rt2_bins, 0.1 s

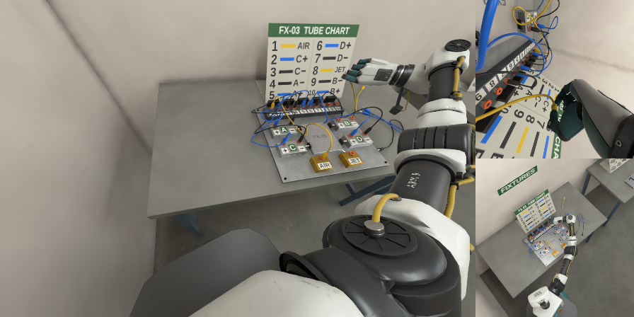R 481 -702 181, 90 -14 -41, 21 97 12, 3, tips 17 34 106, 18 58 108, 6 46 62, -10 43 55, -22 42 51. Base. Head -27 48. Camera 141 -42 487, 46 -30 -84, -45 -89 7

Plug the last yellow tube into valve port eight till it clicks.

0 128 128 128 128 128 128 255 128 128 128 128 128 128 128 128 128 128 128 128 128 128 128 128 128 128 128 128
